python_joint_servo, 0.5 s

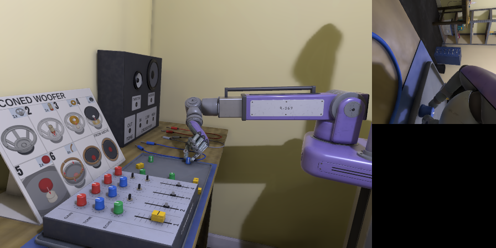R joints -17 84 69 54 -97 -163, 505 321 29, 21 68 -70, -96 28 -2, 0, tips 15 37 121, 16 63 122, 7 33 80, -8 30 72, -16 31 62. Torso joints 561. Camera 172 1071 332, 42 -88 -22, -89 -44 7
arm.servo_j([-0.301, 1.468, 0.069, 0.942, -1.689, -2.840])
arm.gripper.move(0.000)
arm.move_thumb(0.015, 0.037, 0.121)
arm.move_index(0.016, 0.063, 0.122)
arm.move_middle(0.007, 0.033, 0.080)
arm.move_ring(-0.008, 0.030, 0.072)
arm.move_little(-0.016, 0.031, 0.062)
torso.move(0.561)

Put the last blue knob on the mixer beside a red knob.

arm.servo_j([-0.431, 1.559, 0.024, 0.953, -1.293, -2.446])
arm.move_thumb(0.018, 0.052, 0.115)
arm.move_index(0.019, 0.046, 0.117)
arm.move_middle(0.007, 0.031, 0.074)
arm.move_ring(-0.008, 0.028, 0.066)
arm.move_little(-0.017, 0.031, 0.057)
